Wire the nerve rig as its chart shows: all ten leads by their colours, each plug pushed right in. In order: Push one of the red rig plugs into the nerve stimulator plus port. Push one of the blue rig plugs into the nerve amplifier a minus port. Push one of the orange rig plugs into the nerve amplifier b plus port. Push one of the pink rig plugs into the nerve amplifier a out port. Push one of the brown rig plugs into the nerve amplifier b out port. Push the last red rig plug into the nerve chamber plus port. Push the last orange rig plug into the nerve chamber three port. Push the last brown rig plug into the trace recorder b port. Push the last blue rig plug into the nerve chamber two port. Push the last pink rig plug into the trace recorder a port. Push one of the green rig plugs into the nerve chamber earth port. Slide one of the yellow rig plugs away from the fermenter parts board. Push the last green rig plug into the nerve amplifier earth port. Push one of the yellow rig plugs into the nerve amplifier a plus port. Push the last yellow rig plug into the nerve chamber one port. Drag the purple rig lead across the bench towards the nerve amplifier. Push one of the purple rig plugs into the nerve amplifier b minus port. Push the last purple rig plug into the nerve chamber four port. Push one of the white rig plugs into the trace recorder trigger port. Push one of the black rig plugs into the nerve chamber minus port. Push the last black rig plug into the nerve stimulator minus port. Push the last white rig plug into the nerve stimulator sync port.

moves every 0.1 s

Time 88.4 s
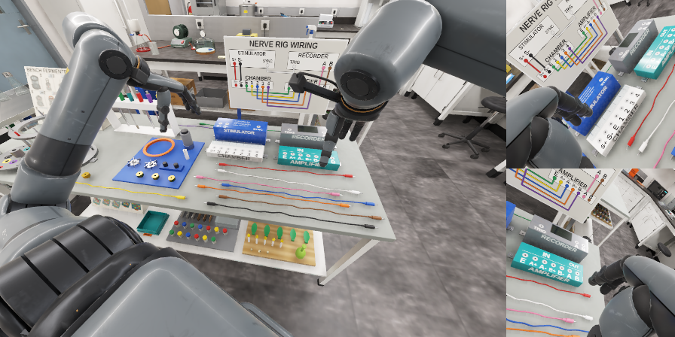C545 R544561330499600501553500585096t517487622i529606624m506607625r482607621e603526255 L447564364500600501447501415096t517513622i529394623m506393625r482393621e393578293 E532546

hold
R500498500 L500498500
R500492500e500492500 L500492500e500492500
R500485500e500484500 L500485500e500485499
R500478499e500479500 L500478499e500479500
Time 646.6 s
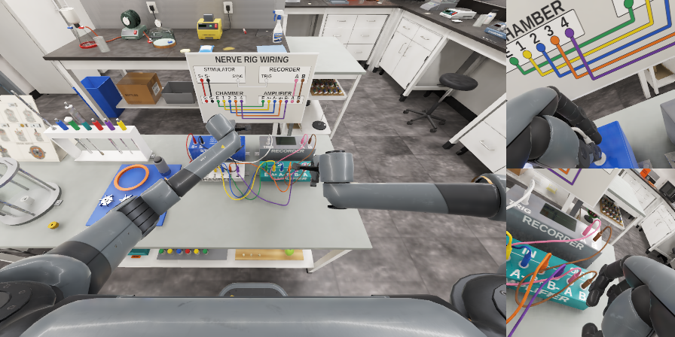C552 R554629342500600500535500594009t517529608i526564609m506544575r487540566e620552273 L479635399519597516519512403000t518454622i525438626m506453621r486457557e429601291 E500552

L498511499
L498512499
L498515498499500500500e497501498
L497517498
L496517499
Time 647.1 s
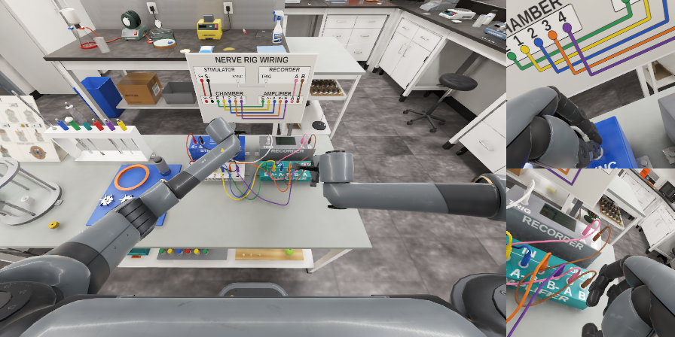C552 R554629342500600501535499594009t517529608i526564609m506544575r487540566e619552274 L479638399519597516519513403000t518451621i525441625m506453621r486457557e427601291 E500552

L497517500
L497518500
L497519500
L497519501
hold
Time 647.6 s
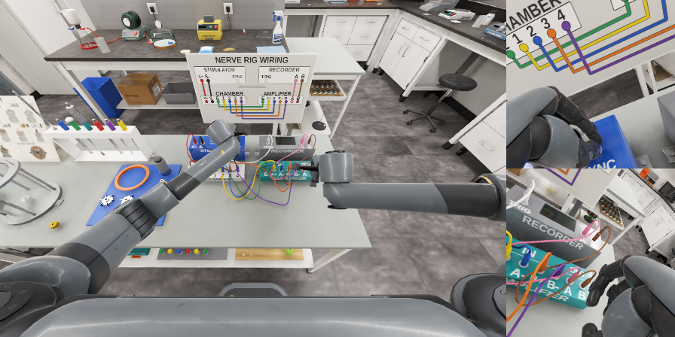C552 R554629343500600501535499594009t517529608i526564609m506544575r487540566e619552275 L479638400519597518518514403000t518451621i525441625m506454620r486457557e428602291 E500552

R499502504499500500500 L497519501
hold
hold
L498510500t502480489m500505497
R500501503 L499502500t501493496i499508497m500496501r500501503
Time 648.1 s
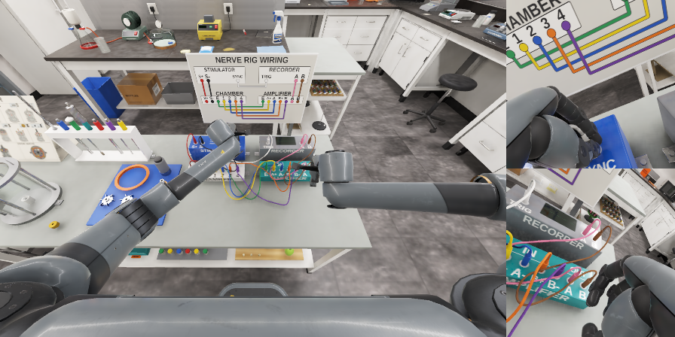C552 R554629342500600500535500594009t517529608i526564609m506544575r487540566e619552275 L479638399519597517519513403000t518450621i525440625m506454620r486457557e428602290 E500552

L499501501t499514501i500496498m500485503r500503506
Lt499524503i501490500m500480504r500501507
L499500500t498526503i501490500m500479505r500501507
Li501492500m500475506r500500507
Lt499507500i501495499m500474505
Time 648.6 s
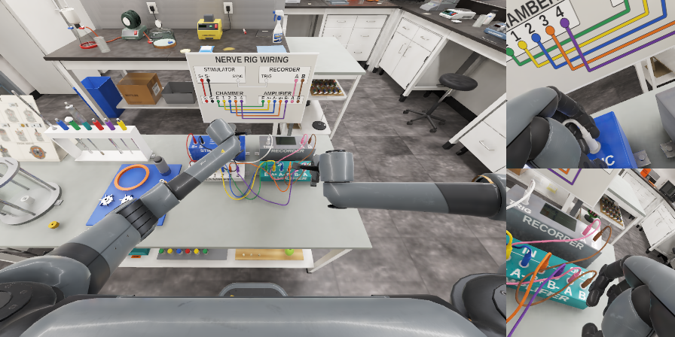C552 R554629342500600500535500594009t517529608i526564609m506544575r487540566e620552274 L479638398519597515519511402023t517475624i526429625m506441621r487460567e428602290 E500552

Lm500475504r500500503
Lm500474505
Lm500474505
Li500502500m500497501r500500498
Li500503500m500511499
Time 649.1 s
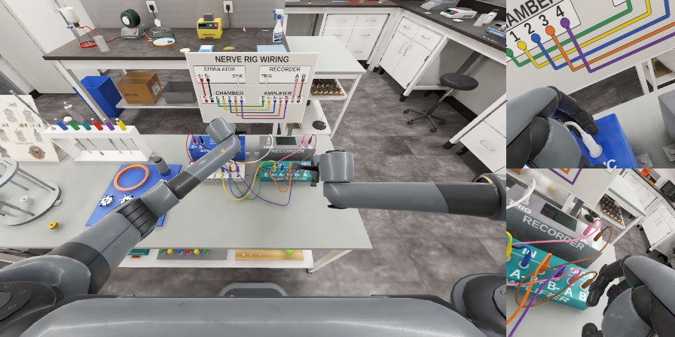C552 R554629342500600500535500594009t517529608i526564609m506544575r487540566e620552273 L479638398519597515519511402040t517477623i526426624m506414626r487460569e428601289 E500552

Lm500514499r500500498
hold
hold
R502501499501500502500 L499489500
R504501497502501504500 L499475499m500501500
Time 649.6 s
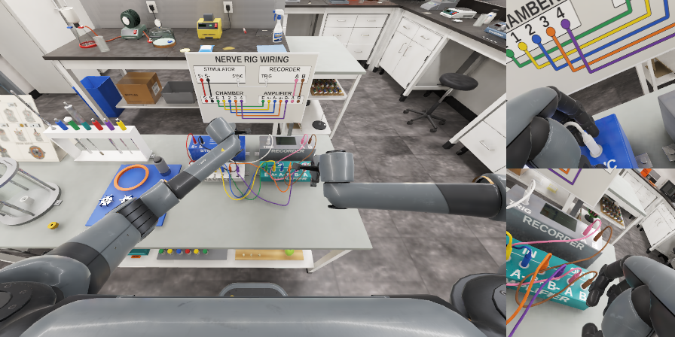C552 R554629342499600500535500594009t517529608i526564609m506544575r487540566e620552272 L479637398519597515519511403032t517477623i526429624m506429625r487460567e428601289 E500552

R507502497503501507500 L500460498i500500501
R510502498504501509500 L497453495500500499500
R511503499504501510500 L485462483500499496500e479498493
R510503500504501510500 L474478469500497493500
R509503500504502510500 L466491460500496491500
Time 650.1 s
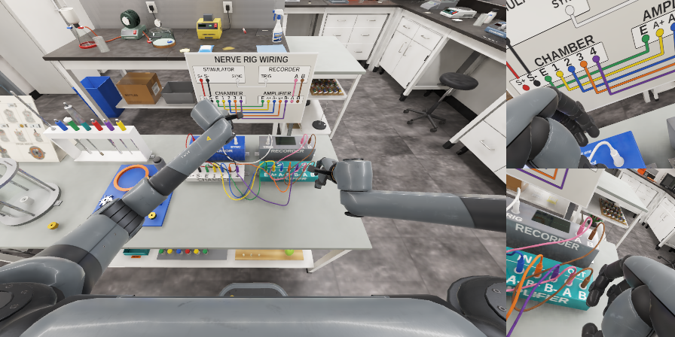C552 R558631341485599506536500593009t517529608i526564609m506544575r487540566e623549263 L475619393522596516521511403031t517477623i526429625m506429625r487460567e418600286 E500552

R508503499504502510500 L464498457500497490500
R509503497505501511500 L464501456500497490500
R511504496505501511500 L465502456500496490500
R511504495504501510500 L466506457500496490500
R510503493504501510500 L465510458500496490500
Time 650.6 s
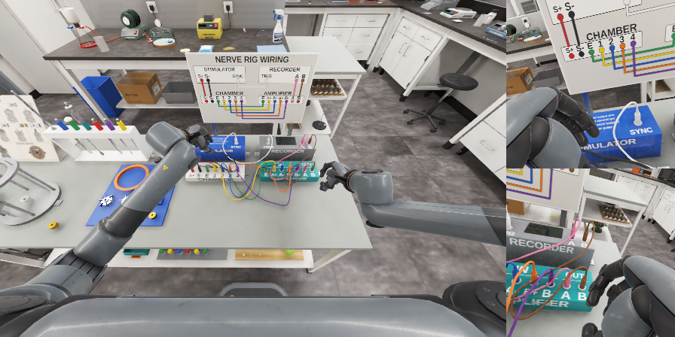C552 R562632341467593515539499592009t517529608i526564609m506544575r487540566e626545254 L457617370538590520529509405031t517477623i526429625m506429625r487460567e404608259 E500552

R509503491504502510500 L466516458500497490500e482502438
R510504490504502510500 L467521459500497491500e486498437
R510504488504501510500 L468523460500496491500
R509505487504501510500 L469523462501496491500
R506505489503500508500e502502486 L476518471501498493500
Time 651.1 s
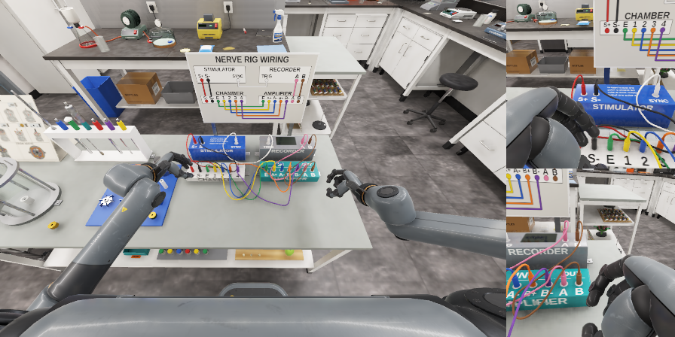C552 R568634335450583524541499591009t517529608i526564609m506544575r487540566e627542246 L438627346553581524537504407031t517477623i526429625m506429625r487460567e398607226 E500552

R504503492502500506500e502509484 L484512480500499496500
R502502494501500505500e502513482 L487509485500498497500
R501502495501500504500e502516480 L487510485500498497500
R504501495502501504500e501520475 L487510484500499496500
R506501496502501504500e501521476 L486510483500499496500
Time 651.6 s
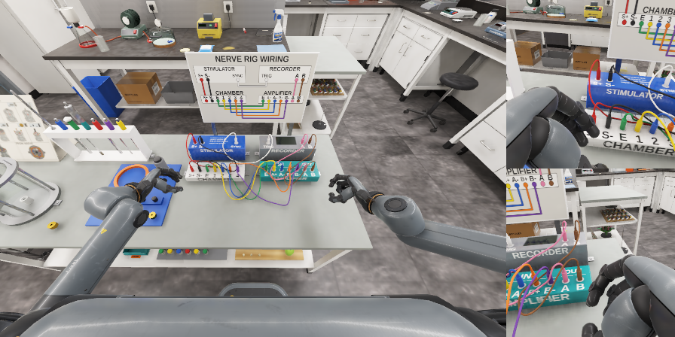C552 R569635331442577527542500591009t517529608i526564609m506544575r487540566e628549236 L430633337558577526539501408031t517477623i526429625m506429625r487460567e398603212 E500552

R507501496502501504500e499520477 L486510482500498496500
R505501498501501503500e499512485 L490507488
Re499506495
hold
hold
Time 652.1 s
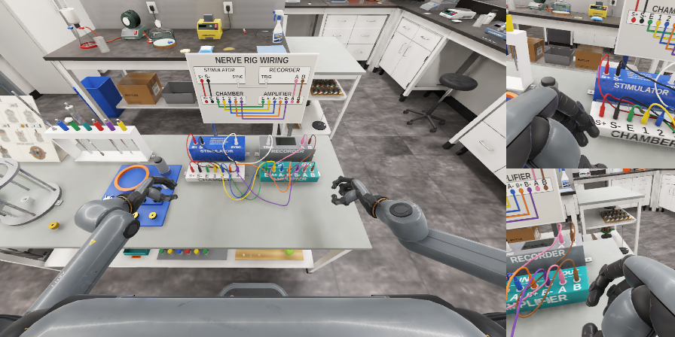C552 R571636331440574528543500590009t517529608i526564609m506544575r487540566e628555229 L426636332560575527541500409031t517477623i526429625m506429625r487460567e398600206 E500552

hold
L500500499
hold
hold
hold
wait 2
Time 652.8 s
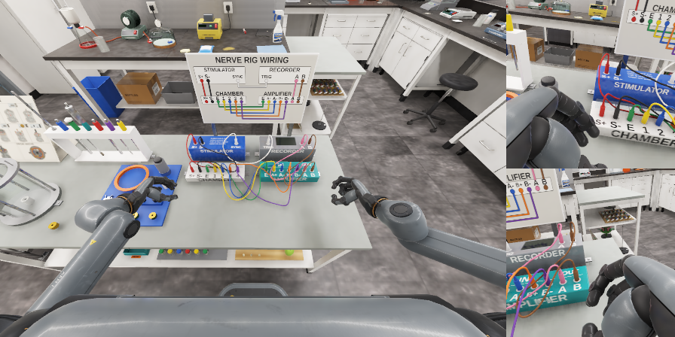C552 R571636331440575528543500590009t517529608i526564609m506544575r487540566e628555229 L426636332560575527541500409031t517477623i526429625m506429625r487460567e398600206 E500552

R500499499
hold
R500500500
hold
hold
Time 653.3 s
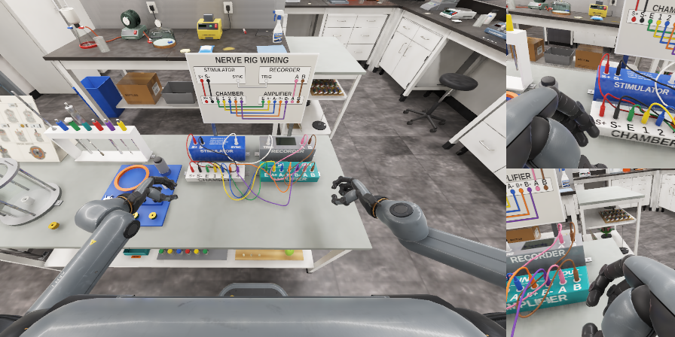C552 R571636330440575528543500590009t517529608i526564609m506544575r487540566e628555229 L426636332560575527541500409031t517477623i526429625m506429625r487460567e398600206 E500552

hold
hold
hold
hold
hold
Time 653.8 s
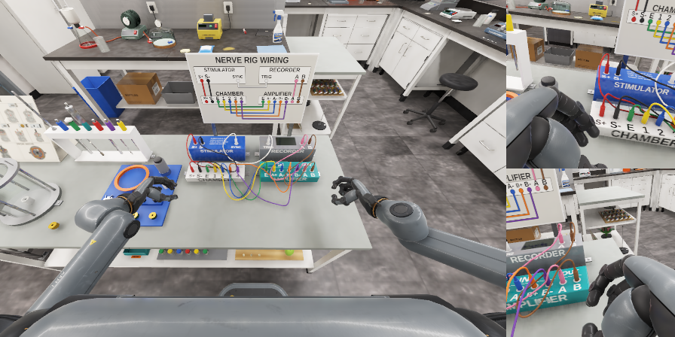C552 R571636330440575528543500590009t517529608i526564609m506544575r487540566e628555229 L426636332560575527541500409031t517477623i526429625m506429625r487460567e398600206 E500552

done
